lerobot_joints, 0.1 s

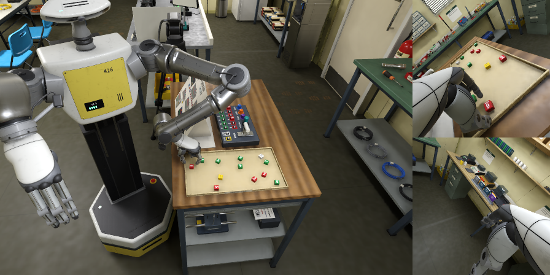R joints 79 66 -37 102 -107 98 -133, 606 -224 423, 0 0 -100, 100 0 0, 104, tips 9 -10 133, 25 112 135, 7 113 135, -11 113 131. L joints 82 48 -108 133 -127 98 -17, 397 233 40, 0 0 -100, -59 -81 0, 24, tips 14 -23 134, 16 -79 135, 7 -47 80, -11 -43 71. Torso joints 787. Base. Camera 1033 -152 899, -59 43 -69, 57 82 3
{"right_j1.pos": 79.2, "right_j2.pos": 65.8, "right_j3.pos": -36.8, "right_j4.pos": 101.7, "right_j5.pos": -106.8, "right_j6.pos": 98.4, "right_j7.pos": -132.7, "right_grip.pos": 100, "right_thumb_x.pos": 8.8, "right_thumb_y.pos": -10.0, "right_thumb_z.pos": 133.1, "right_index_x.pos": 24.9, "right_index_y.pos": 112.2, "right_index_z.pos": 134.9, "right_middle_x.pos": 6.5, "right_middle_y.pos": 112.7, "right_middle_z.pos": 135.3, "right_ring_x.pos": -11.4, "right_ring_y.pos": 113.1, "right_ring_z.pos": 131.3, "left_j1.pos": 82.1, "left_j2.pos": 48.2, "left_j3.pos": -107.5, "left_j4.pos": 133.3, "left_j5.pos": -126.8, "left_j6.pos": 98.2, "left_j7.pos": -17.4, "left_grip.pos": 24, "left_thumb_x.pos": 14.0, "left_thumb_y.pos": -22.6, "left_thumb_z.pos": 134.2, "left_index_x.pos": 16.4, "left_index_y.pos": -79.2, "left_index_z.pos": 135.4, "left_middle_x.pos": 7.0, "left_middle_y.pos": -47.3, "left_middle_z.pos": 79.6, "left_ring_x.pos": -10.7, "left_ring_y.pos": -43.3, "left_ring_z.pos": 70.9, "t1.pos": 787.5, "forward.pos": 0.0, "left.pos": 0.0, "turn_left.pos": 0.0}

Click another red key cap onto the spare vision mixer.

{"right_j1.pos": 79.2, "right_j2.pos": 65.8, "right_j3.pos": -36.8, "right_j4.pos": 101.7, "right_j5.pos": -106.8, "right_j6.pos": 98.4, "right_j7.pos": -132.7, "right_grip.pos": 100, "right_thumb_x.pos": 8.8, "right_thumb_y.pos": -9.9, "right_thumb_z.pos": 133.1, "right_index_x.pos": 24.9, "right_index_y.pos": 112.2, "right_index_z.pos": 134.9, "right_middle_x.pos": 6.5, "right_middle_y.pos": 112.7, "right_middle_z.pos": 135.4, "right_ring_x.pos": -11.4, "right_ring_y.pos": 113.0, "right_ring_z.pos": 131.4, "left_j1.pos": 82.3, "left_j2.pos": 48.4, "left_j3.pos": -107.6, "left_j4.pos": 133.2, "left_j5.pos": -126.8, "left_j6.pos": 98.0, "left_j7.pos": -17.8, "left_grip.pos": 23, "left_thumb_x.pos": 13.8, "left_thumb_y.pos": -22.8, "left_thumb_z.pos": 134.2, "left_index_x.pos": 16.3, "left_index_y.pos": -78.9, "left_index_z.pos": 135.4, "left_middle_x.pos": 7.0, "left_middle_y.pos": -47.3, "left_middle_z.pos": 79.8, "left_ring_x.pos": -10.8, "left_ring_y.pos": -43.5, "left_ring_z.pos": 70.6, "t1.pos": 787.5, "forward.pos": 0.0, "left.pos": 0.1, "turn_left.pos": 0.0}
